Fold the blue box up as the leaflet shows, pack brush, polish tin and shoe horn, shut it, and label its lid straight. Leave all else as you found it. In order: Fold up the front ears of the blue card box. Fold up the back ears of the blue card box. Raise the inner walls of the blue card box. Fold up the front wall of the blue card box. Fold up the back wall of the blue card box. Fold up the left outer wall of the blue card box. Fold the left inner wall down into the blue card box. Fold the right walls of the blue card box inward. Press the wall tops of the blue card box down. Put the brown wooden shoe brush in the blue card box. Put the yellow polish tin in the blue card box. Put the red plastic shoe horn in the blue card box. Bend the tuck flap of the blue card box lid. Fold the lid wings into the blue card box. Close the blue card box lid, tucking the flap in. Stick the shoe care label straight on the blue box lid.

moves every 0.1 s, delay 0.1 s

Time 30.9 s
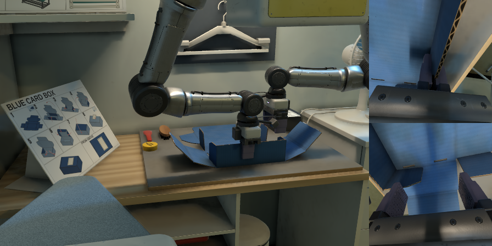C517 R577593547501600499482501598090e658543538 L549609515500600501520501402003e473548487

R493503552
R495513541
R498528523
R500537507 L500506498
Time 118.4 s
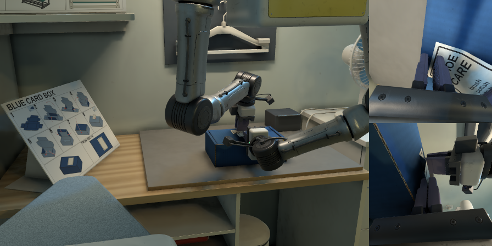C517 R551592526486500599500400500000e627551467 L549594549496595531514531406012e502558470

R500500499500500500512
R500499499
R500498499
R500497499
R501498500
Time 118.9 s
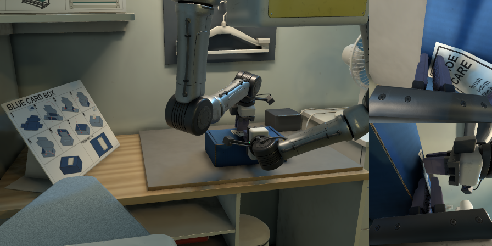C517 R551591526486500599500400500010e627551467 L549594549496595531514531406012e502558470

R501500499
hold
hold
R501500495
R502500488
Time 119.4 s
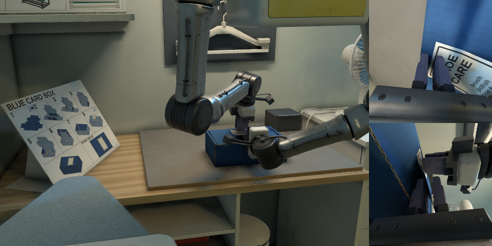C517 R551591526486500599500400500012e628551466 L549594549496595531514531406012e502558470

R503500476e501493487
R504501469
R503508473
R502514484
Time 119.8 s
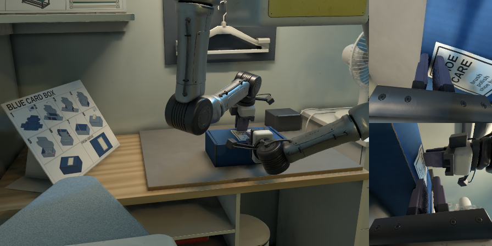C517 R553591516486500599500400500013e629548462 L549594549496595531514531406012e502558470

R500516497 L500503496
R499515504 L501503490
R499510507 L502503481
R500505503 L503504473
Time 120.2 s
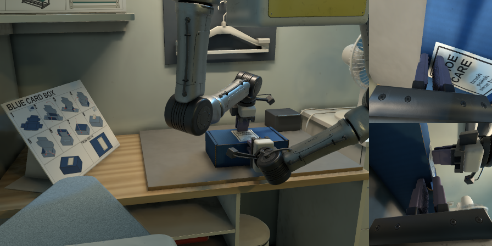C517 R553597515486500599500400500013e626549463 L549594548496595532514532406012e502558469

L504504469
L504504468
L504504468
L503504469
